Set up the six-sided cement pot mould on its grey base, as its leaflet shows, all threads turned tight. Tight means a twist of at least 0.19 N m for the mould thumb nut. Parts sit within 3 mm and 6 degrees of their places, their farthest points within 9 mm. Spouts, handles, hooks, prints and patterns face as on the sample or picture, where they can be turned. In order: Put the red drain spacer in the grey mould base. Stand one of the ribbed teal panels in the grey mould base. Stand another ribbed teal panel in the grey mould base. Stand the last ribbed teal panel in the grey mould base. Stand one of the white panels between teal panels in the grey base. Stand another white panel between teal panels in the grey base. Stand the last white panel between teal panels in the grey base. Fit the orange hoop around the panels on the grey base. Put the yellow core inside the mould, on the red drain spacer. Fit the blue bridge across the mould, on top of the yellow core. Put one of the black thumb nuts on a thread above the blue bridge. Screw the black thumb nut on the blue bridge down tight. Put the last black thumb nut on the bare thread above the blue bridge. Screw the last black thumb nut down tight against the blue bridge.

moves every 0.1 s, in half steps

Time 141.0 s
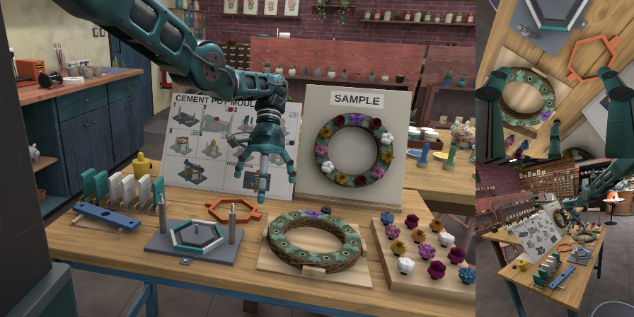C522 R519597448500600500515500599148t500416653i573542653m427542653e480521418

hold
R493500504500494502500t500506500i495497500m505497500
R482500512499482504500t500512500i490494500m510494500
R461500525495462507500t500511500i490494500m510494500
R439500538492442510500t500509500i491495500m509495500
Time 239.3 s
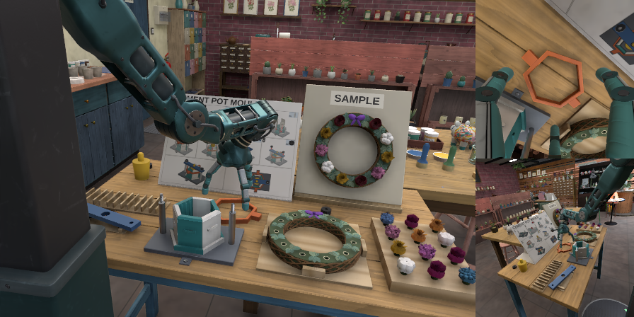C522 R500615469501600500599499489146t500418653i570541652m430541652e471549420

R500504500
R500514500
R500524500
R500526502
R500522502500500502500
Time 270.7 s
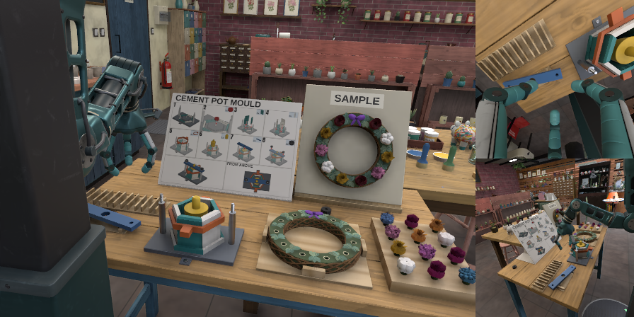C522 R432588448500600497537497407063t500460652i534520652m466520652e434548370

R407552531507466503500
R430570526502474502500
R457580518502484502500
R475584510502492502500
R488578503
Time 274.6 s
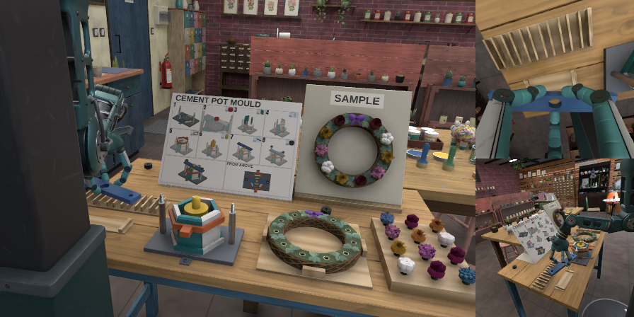C522 R419601452500600500556500417040t500474650i519511649m468518653e436548372

R571430478500492500500t500495502i505503502m510494498
R592452473500490500500t500500501i500500499m513492496
R608472468498488500500t500506498i492495496m518489493
R617488466498486498500
R620498467500486498500i493496498m517490494
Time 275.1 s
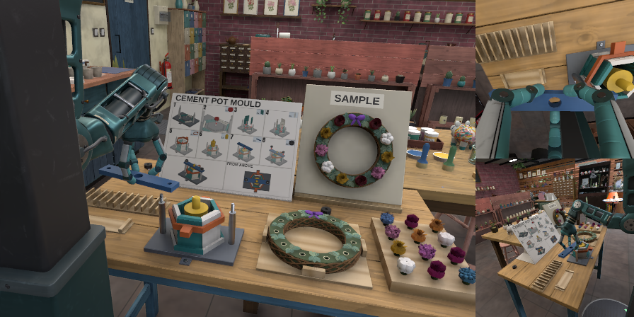C522 R441591445500600500564501423042t500472651i522513650m469518653e430548371

R621502465500486498500t500504498i494497498
R617504466498486498500m516491494
R612504469498486498500i495497498
R598506472498488500500t500505499i493496497m517490494
R579510476500492500500t500507498i491495496m520489492
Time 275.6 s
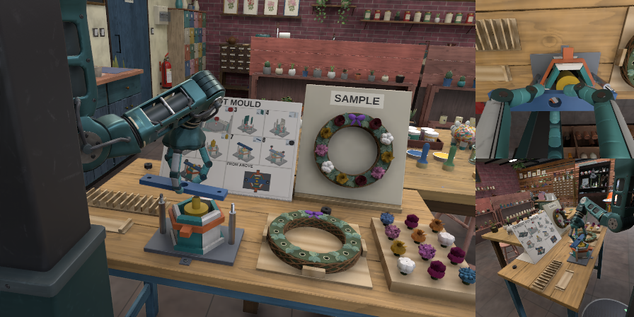C522 R472593436499600501573501432042t500472650i522513650m469518653e434549383

R556512483500494498500i490494495
R531512491498496498500i491495496
R514508497t500505498i493496497m518490493
Rt500504499i494497498m517490494
Ri495497498m516491494
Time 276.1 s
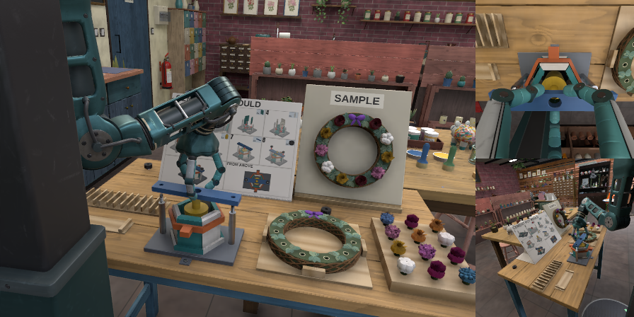C522 R478595434500600500574500433042t500472651i522513650m469518653e438549386

R500500502t500503499
Ri495497498m515491495
hold
hold
R498500500500498498500t500503499i496498499
R498502502499496496500m514492495
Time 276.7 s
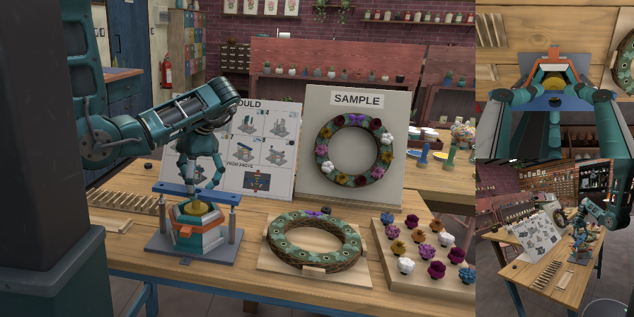C522 R478595435501600500575499434043t500472651i522513650m469518653e438549386

R498504502499496496500
R498508500
R498510500
R500510500
R500510500
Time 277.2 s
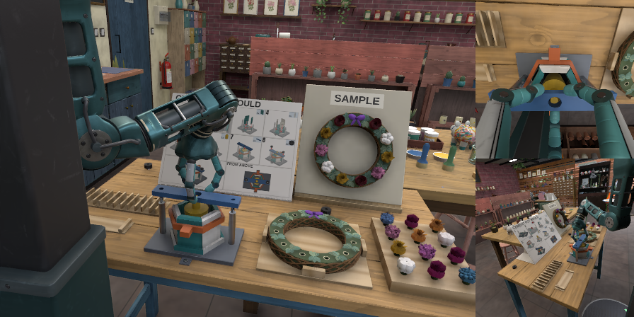C522 R478598435502600500576498435043t500472651i522513650m469518653e437549385

R500510500
R500510498
R500510500
R500512500t500502499i496498498
R500510500
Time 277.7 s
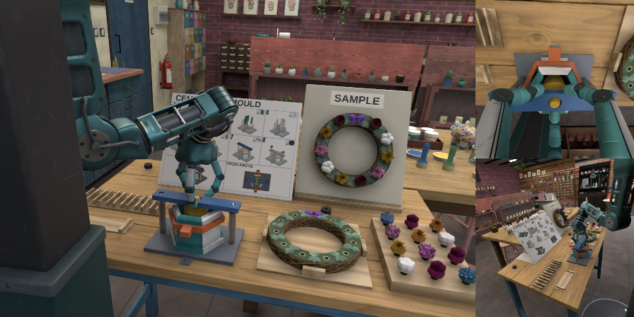C522 R478601435502600500576498435043t500471651i522513650m469518653e437549385

R500510500
R500510500t500504498i494497497m516491494
R500510500t500506498i492496497m518490493
R500510500t500507498i491495496m519489493
R500508500t500508497i490494495m521488491
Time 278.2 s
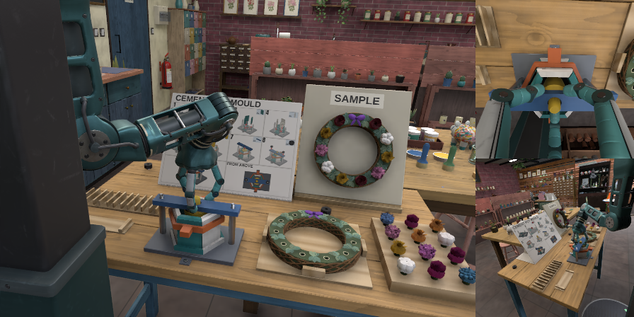C522 R478603435502600500576498435042t500472650i522512650m469518653e437549385

hold
R500498500t500506498i492495497m519489493
hold
hold
hold
hold
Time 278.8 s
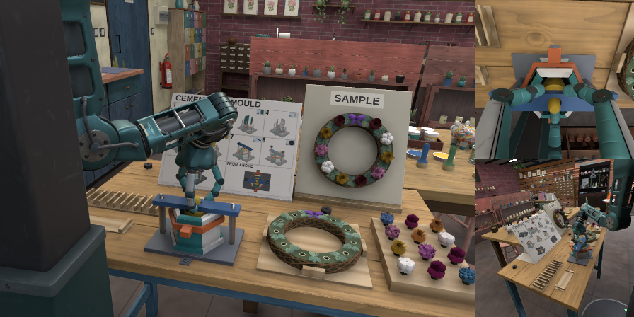C522 R478603435502600500576498435042t500472650i521512650m469518653e437549385

hold
R500500500
Rt500501500i498499499m513493496
Rt500495502i506503502m504498499
Rt500491502i510506503m499501500
Rt500491502i511506503
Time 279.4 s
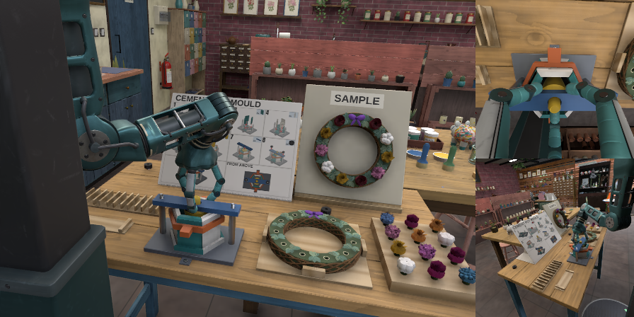C522 R478603435502600500576498435052t500466652i528516652m468518653e437549385

Rt500493501i508505502
Rt500498500i503502500
hold
Ri499499500
R500498500t500501500
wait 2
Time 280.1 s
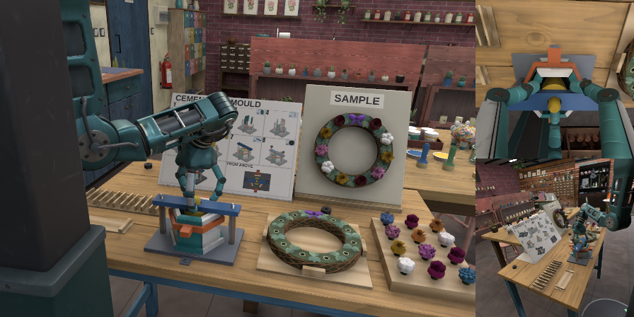C522 R478603435502600500576498435057t500463652i532519653m468519653e437549385

R498494500
R500484500
R504468501502502498500
R520440508504510491500
R540420516508520488500
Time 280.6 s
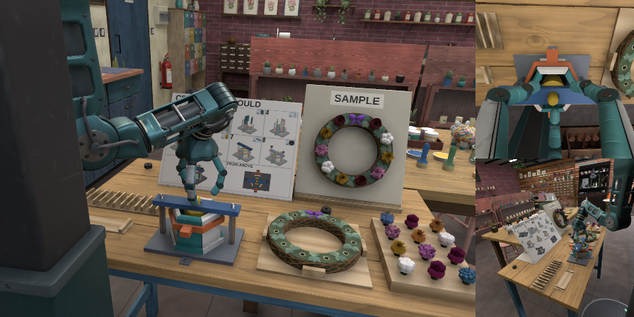C522 R480596436505600501574497433057t500463652i532518653m468518653e437549385

R572418527510534498500
R596428536510544508500
R610434541501548512500
R610436543494550510500
R608434544493550504500
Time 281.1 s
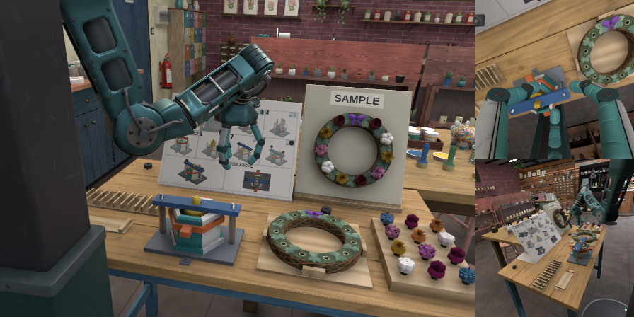C522 R500579443503600503548502412057t500463652i532518653m468518653e457545397

R606434542496550501500
R606434542498552500500
R606434542500552500500
R608434542502550500500
R608434542502550500500
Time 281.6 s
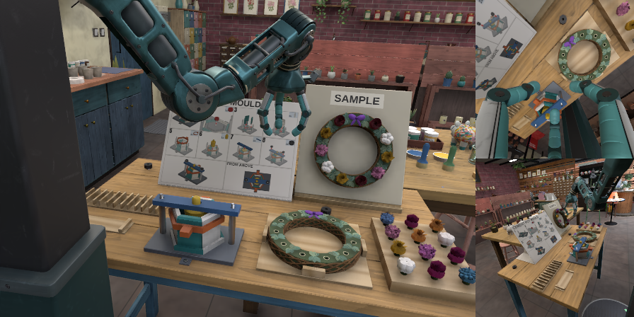C522 R531560456500600500499500400057t500463652i532518653m468518653e480532409

R608436542502550498500
R606434542500550498500
R606434542500550498500
R601436541502548498500
R588446536502542498500
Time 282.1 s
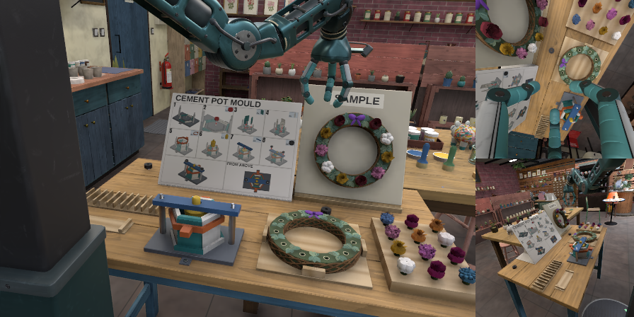C522 R559543466500600500456500410057t500463652i532518653m468518653e498508420

R570460527502532498500
R545474517500522498500
R525486509500512498500
hold
hold
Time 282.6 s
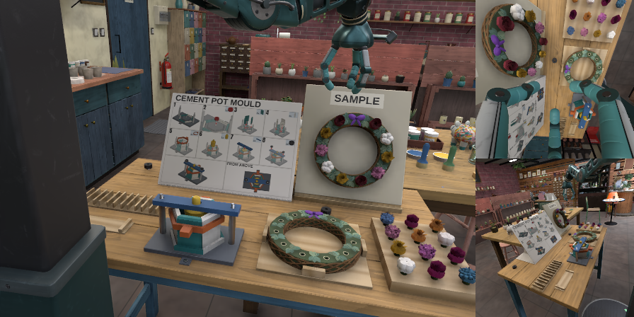C522 R570536470500600500440500420057t500463652i532518653m468518653e504494424

hold
hold
hold
R500506500
R500512500e500512500
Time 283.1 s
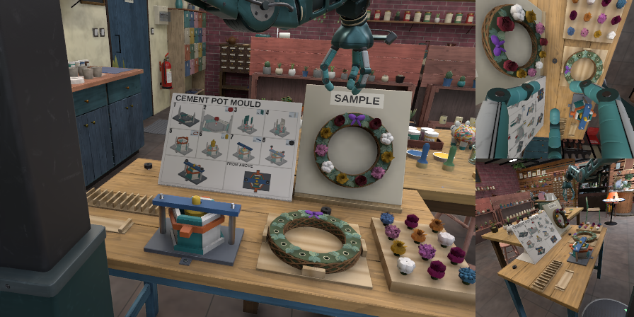C522 R570537470501600500440500420057t500463652i532518653m468518653e504494424

R498522500e500522500
R500530500e500532500
R500536500e500538500
R500544500e500544500
R500550500e500546500
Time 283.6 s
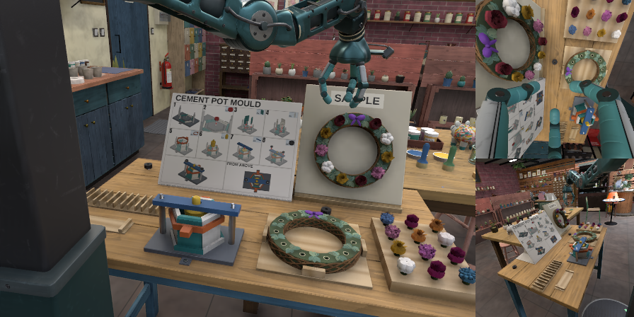C522 R570547470501600500440500420057t500463652i532518653m468518653e504503424

R500554500e500548498
R500550500e500548500
R500548500e500546500
R500544500e500544500
R500540500e500542500
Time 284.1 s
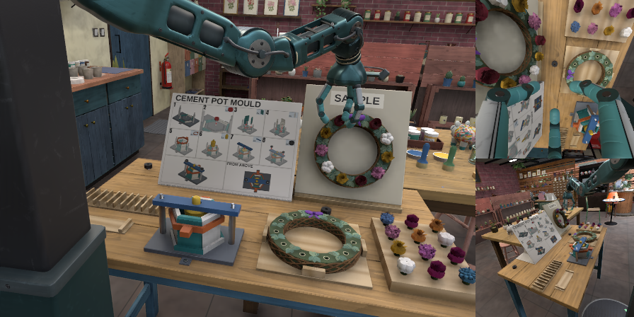C522 R570559470500600500440500420057t500463652i532518653m468518653e504515424

R500540500e500544500
R500544500e500546500
R498546500e500548500
R498546500e500546500
R500544500e500544500
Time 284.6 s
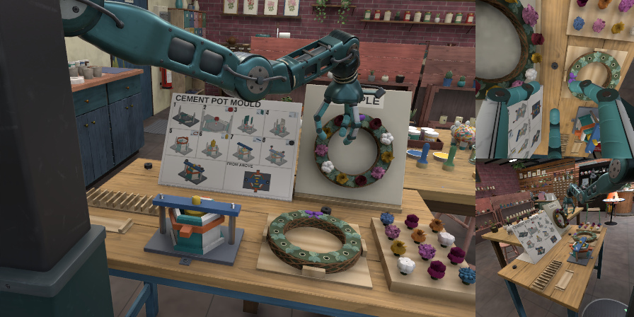C522 R570571471501600500440500420057t500463652i532518653m468518653e503527424

R500546500e500544500
R500542500e500544500
R500544500e500544500
R500542500e500544500
R500544500e500544500
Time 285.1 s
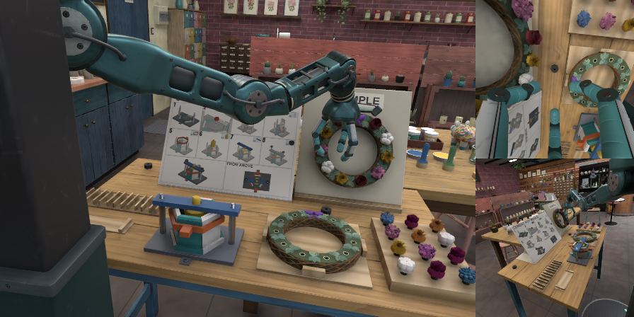C522 R570583470501600500440500420057t500463652i532518653m468518653e504538424

R500542500e500544500
R500544500e500544500
R500544500e500544500
R500544500e500544500
R500544500e500546500
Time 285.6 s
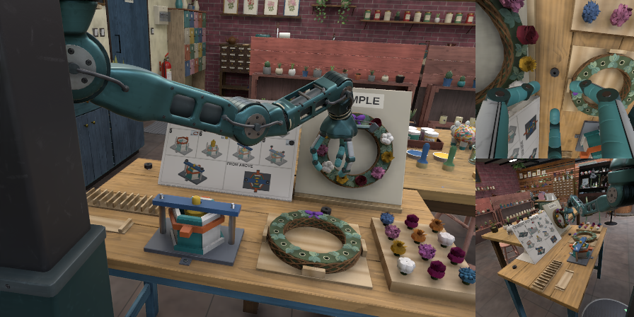C522 R570594471501600500440500420057t500463652i532518653m468518653e504550424

R498546498e500548500
R498544498e500544500
R500540500e500538500
R500538500e502538500
R500538500e500540500
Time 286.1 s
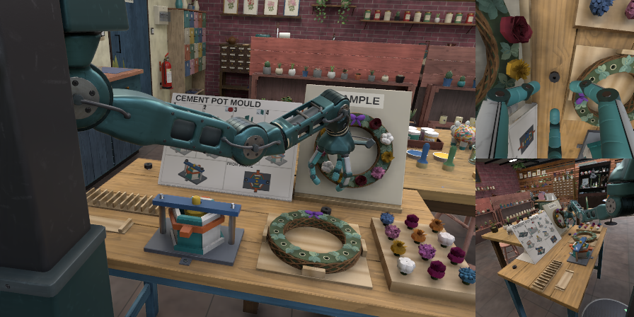C522 R570604470500600500440500420057t500463652i532518653m468518653e504561424

R500540500e500540500
R500538500e500538500
R500534500e500536500
R500530500e502534502
R498530502t500497501e502528502
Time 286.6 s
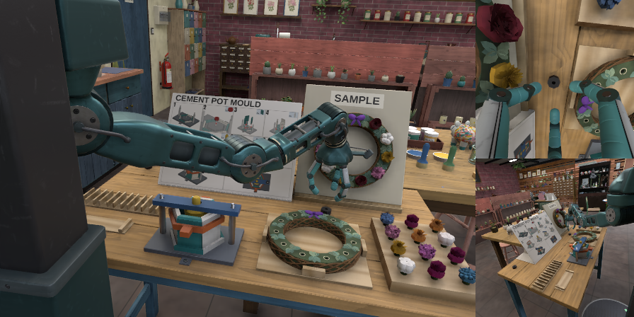C522 R570612470502600502440502420055t500466652i532518653m468518653e504571423

R501526504t500496501e501514504
R501522506t500495501
Rt500494501
hold
Rt500493501
Rt500493501
R500526508494500508500t500492501
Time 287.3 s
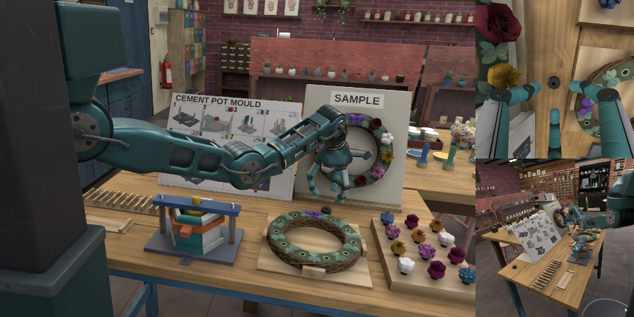C522 R570613470503600503440504420055t500466652i532518653m468518653e503575423

R500542510492500508500t500492501
R501558512488500511500t500491501
R501568514487500513500
R499566521t500491501
R497560523485498514500
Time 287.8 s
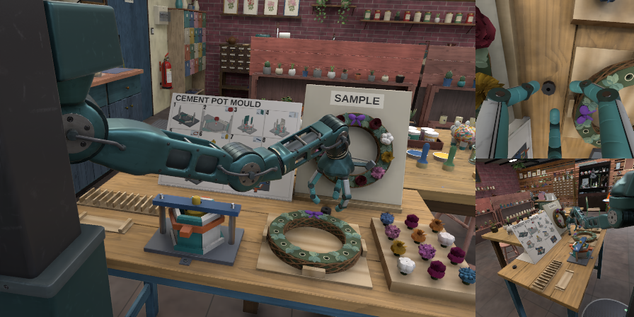C522 R571619466501600504438504421058t500462653i532518653m468518653e504575421

R496538536t500493500
R513506520498500498500t500495500i499500500 B500500500
Rt500499500
hold
R516468509t500493500
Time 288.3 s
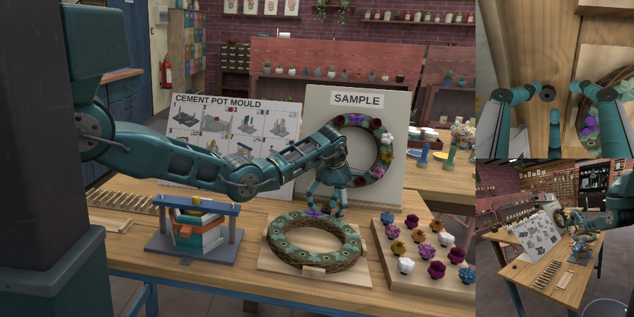C522 R570625467500600504438503421054t500467653i531518653m468518653e502581420

Rt500492499
R513474511500498498500t500491499
R510474508502492498500t500490499
R508472506502484500500t500488500
R506472507504472499500
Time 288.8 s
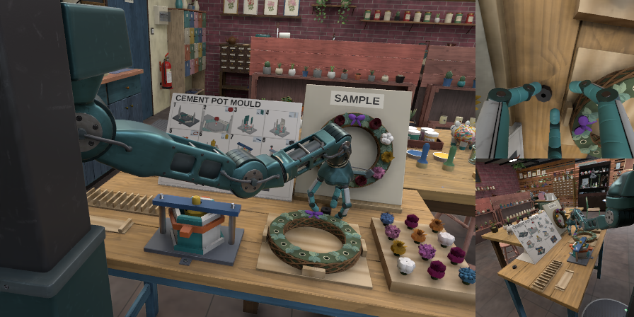C522 R571624465498600501445500416055t500466652i531518653m468518653e504578420

R504472509503464497500t500489500
R501476514503460497500
R500480518503462497500
R501484520503466497500
R503488512502478498500
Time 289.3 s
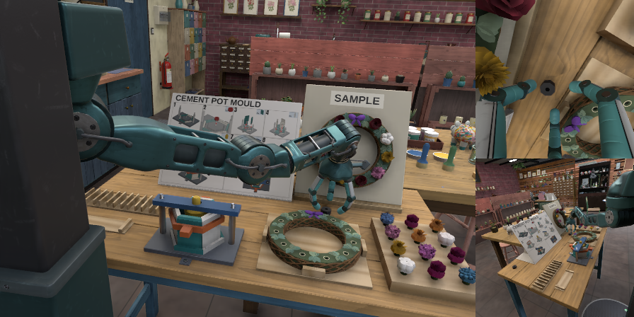C522 R570621467499600503473502404061t500456652i531518653m468518653e507570419

R502498500500490500500t500500501
Rt500507501
R501500496t500508501
Rt500506500
hold
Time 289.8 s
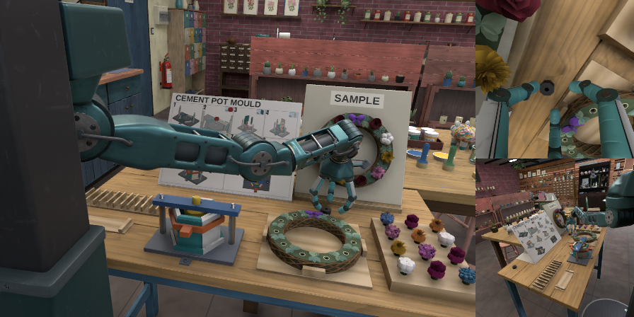C522 R571621467498600503476502403057t500463653i531518653m468518653e508568419

hold
R497504503t500502499i498499499m502499499
R495508503498500500500t500509498i490494497m510494497
R491514506498500498500t500503500i498499500m502499500
R492518508497500497500t500506499i493496498m507496498
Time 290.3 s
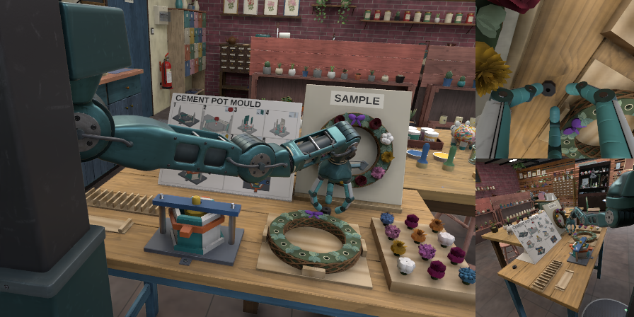C522 R570622467499600502475502403044t500469652i526515651m474515651e508569419

R494524508498500498500t500498501i503502501m497501501
R497522507498500498500
R499520504t500497501
R501516504
hold
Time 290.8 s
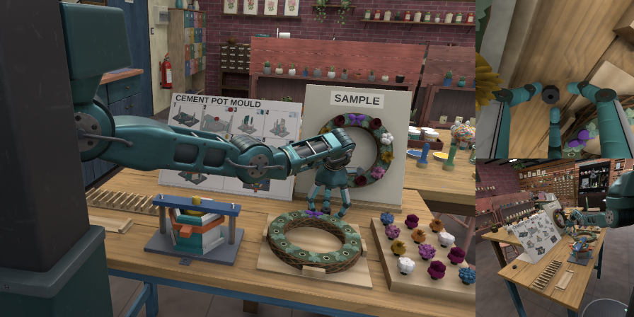C522 R569628469500600500475500403049t500467653i528516652m471517652e507570421

hold
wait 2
Rt500503500i498499500m502499500
Rt500505500i496498500m503498500
Rt500505500
Rt500505500i496498500m503498500
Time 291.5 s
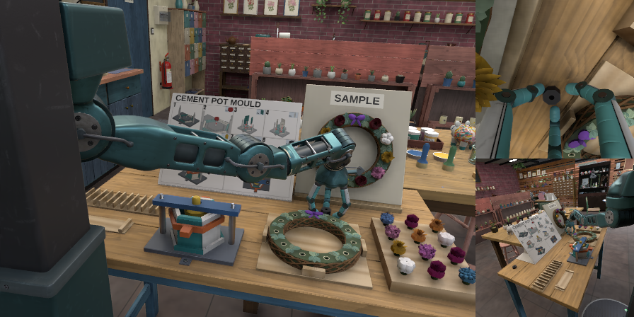C522 R570628469500600500475500403042t500471653i526515652m474515652e507569421

Rt500505500i496498501m503498501
Rt500505500m503498501
Rt500505500i496498500m504498500
Rt500505500i495497500m505497500
Rt500505500i495497500m505497500
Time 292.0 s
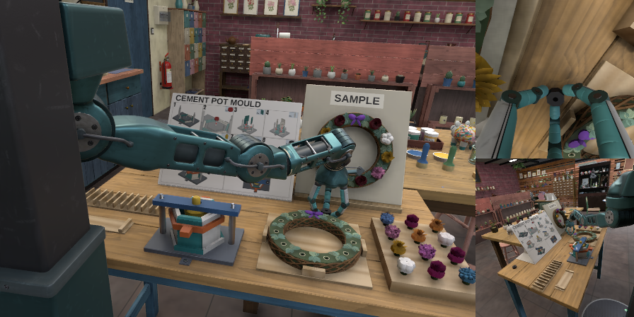C522 R570628469500600500475500403028t500480653i520511653m479512653e507569421

Rt500506500i495497500m505497500
Rt500502499i497499499m502499499
Rt500505497i492496496m507496496
Rt500509495i487493493m512493493
Rt500511495i485492492m515492493
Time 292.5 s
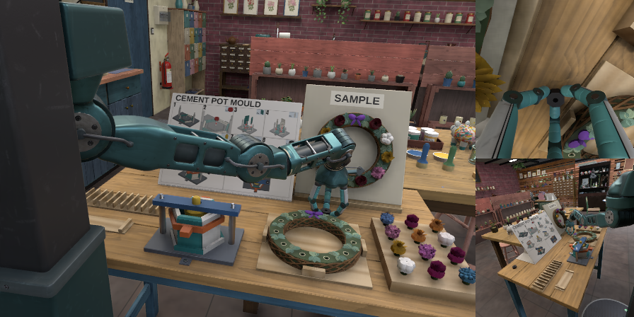C522 R570628469500600500475500403024t500482652i518510653m481511652e507569421

hold
R498492498
R497484495
R493464485
R488448472
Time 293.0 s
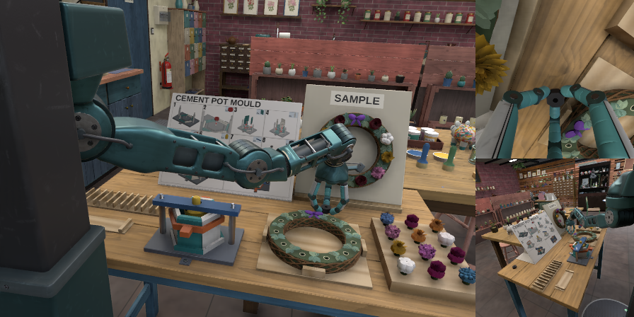C522 R569623467500600500475501403023t500482652i517510652m481511652e506572420

R486442466
R487452468
R491466477
R493478485
hold
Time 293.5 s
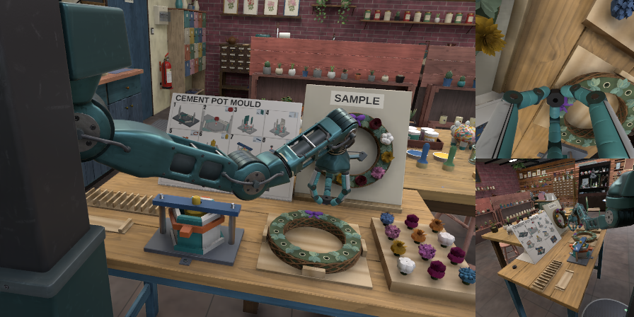C522 R566613461500600500475501403023t500482652i517510652m481511652e505578417

hold
R500500500
hold
R500498500
R500494500
R500488500e500484500
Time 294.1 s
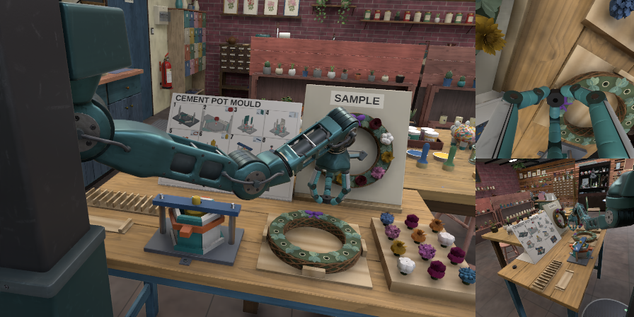C522 R566613460500600500475500403023t500482652i517510652m481511652e505577417

R500478500e500474500
R500468500e500466500
R498464500e500462500
R500454500e500454500
R500446500e502450502
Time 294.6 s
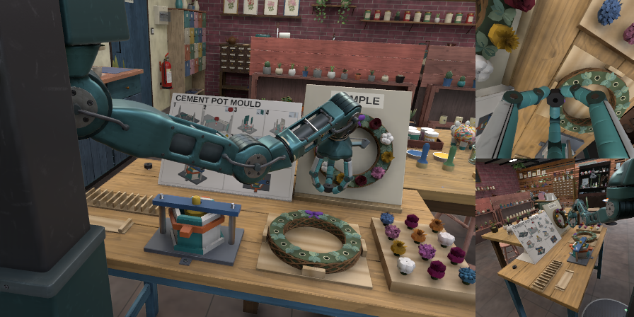C522 R566602460500600500475500403023t500482652i517510652m481511652e505568417

R500442500e502450502
R498446500e502452502
R500452500e500454500
R500456500e500454500
R500456500e500454500
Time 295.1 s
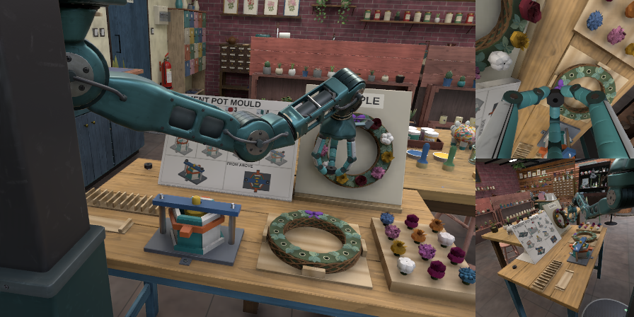C522 R566589461500600500475500403023t500482652i517510652m481511652e506556417

R500454500e500454500
R500454500e500454500
R500452500e500452500
R500452500e500452500
R498452500e500452500
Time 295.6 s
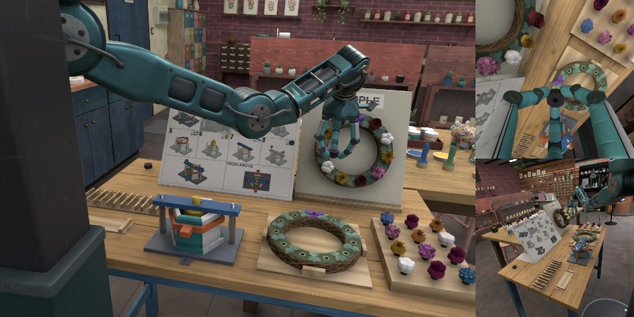C522 R566577461500600500475500403023t500482652i517510652m481511652e506543417

R498454500e500454500
R500452500e500452500
R500454500e502452500
R500454500e500452500
R500452498e500452500
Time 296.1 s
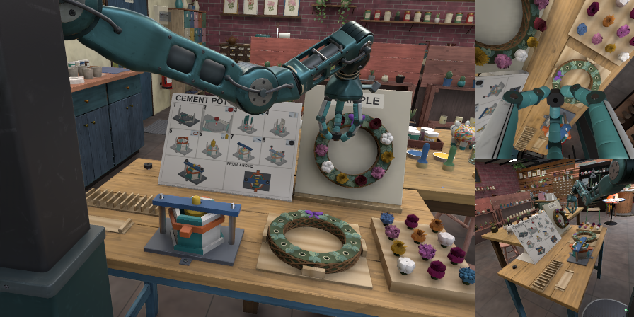C522 R566565461500600500475500403023t500482652i517510652m481511652e506531417

R500454500e500454500
R500454500e500454500
R498456500i486493493m514491493e500454500
R498454500e500452500
R500454500e500452500
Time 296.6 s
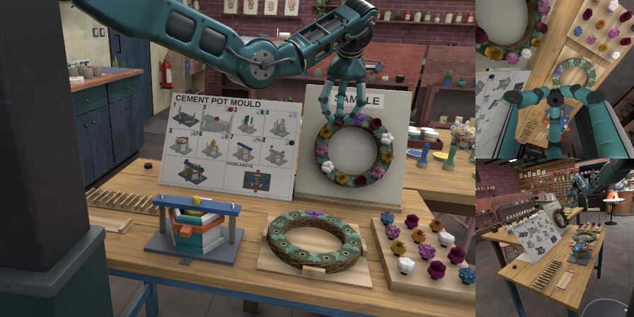C522 R566553461500600500475500403023t500482652i517510652m481511652e506519417

R500452500e500452500
R500456500e500454500
R500464500e500458498
R500474500e500470500
R498484498e500482500
